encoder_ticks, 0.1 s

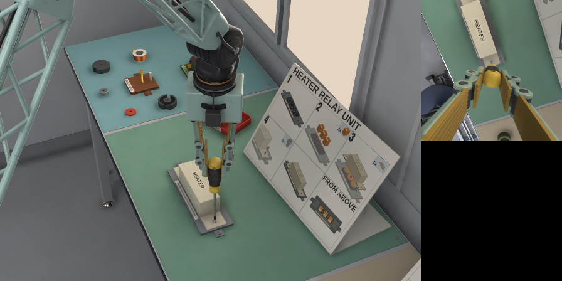R joints 61 34 108 0 38 -35, 383 -636 210, 0 0 -100, -44 -90 0, 31. Torso joints 151. Base. Camera -566 -240 1206, 69 -28 -67, -38 -93 0
2742,2436,3274,2049,2483,1653,31,151,0,0,2048

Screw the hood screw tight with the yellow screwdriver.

2742,2436,3274,2049,2482,1425,0,151,0,0,2048
